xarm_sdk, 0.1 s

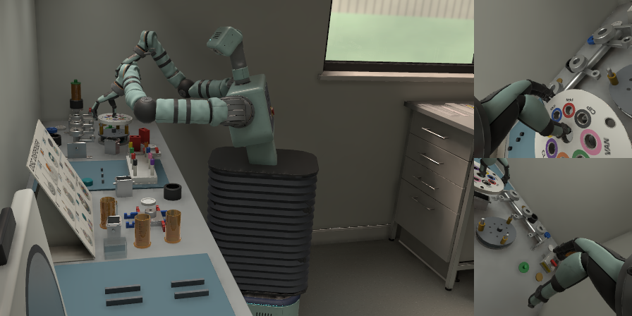R 638 -280 245, 0 0 -100, 87 50 0, 81, tips 13 -10 103, 18 89 104, 3 90 105. L 634 87 152, 0 0 -100, -95 -31 0, 51, tips 13 -8 105, 20 -72 105, 5 -72 105. Base. Camera -25 2100 713, 6 -95 -32, -99 -8 6
right.set_servo_cartesian([638.5, -280.2, 244.6, 180.0, -0.1, 119.8])
right.set_gripper_position(850)
right.move_thumb(12.7, -10.4, 103.3)
right.move_index(17.8, 89.0, 104.3)
right.move_middle(3.4, 89.6, 105.3)
left.set_servo_cartesian([633.7, 86.9, 151.6, 179.8, 0.1, -72.2])
left.set_gripper_position(542)
left.move_thumb(12.8, -7.8, 104.6)
left.move_index(19.9, -71.9, 105.1)
left.move_middle(5.0, -71.8, 105.0)
base.move(0.0, 0.0, 0.0)

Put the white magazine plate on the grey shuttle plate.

right.set_servo_cartesian([638.4, -281.0, 244.3, 180.0, -0.1, 119.8])
right.move_thumb(12.6, -10.3, 103.3)
left.set_servo_cartesian([653.9, 62.4, 145.9, 179.3, 0.1, -71.8])
left.set_gripper_position(387)
left.move_thumb(13.3, -24.8, 102.6)
left.move_index(19.8, -64.3, 105.3)
left.move_middle(5.0, -62.7, 103.2)
base.move(-0.1, 0.0, 0.0)
